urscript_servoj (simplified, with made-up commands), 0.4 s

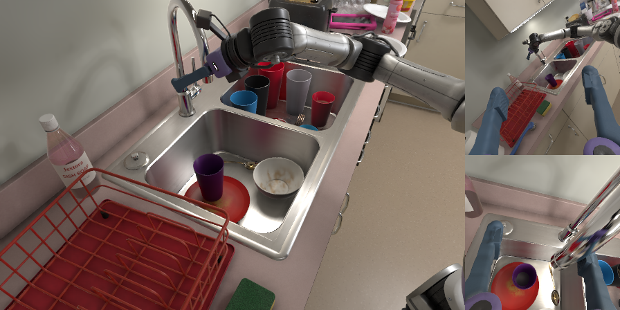R joints 55 86 -31 100 -141 88 60, 468 -693 412, 44 -72 -54, -85 -52 0, 100. L joints 70 33 -18 107 -56 73 -35, 391 102 578, -11 -99 -10, -94 14 -31, 100. Torso joints 205. Camera 652 -119 732, -30 -66 -69, -89 45 -4
right: servoj([0.9601, 1.5024, -0.5436, 1.7433, -2.4673, 1.5443, 1.0549])
right: rq_move(0)
left: servoj([1.2140, 0.5692, -0.3226, 1.8700, -0.9845, 1.2678, -0.6130])
left: rq_move(0)
set_torso([0.205])

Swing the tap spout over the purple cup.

right: servoj([1.1076, 1.2968, -0.6098, 1.6108, -2.6847, 1.6935, 1.0411])
left: servoj([1.2142, 0.5687, -0.3221, 1.8690, -0.9834, 1.2683, -0.6136])
